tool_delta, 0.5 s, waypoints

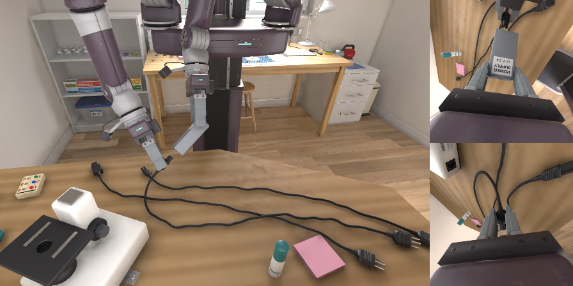R -142 409 486, 45 83 -34, -24 48 85, 21. L -43 327 570, 4 87 -48, -25 48 84, 53. Camera 496, 1 57 82, 100 -1 0

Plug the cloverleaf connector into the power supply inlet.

R483500496500500501479 L500500499500500500490
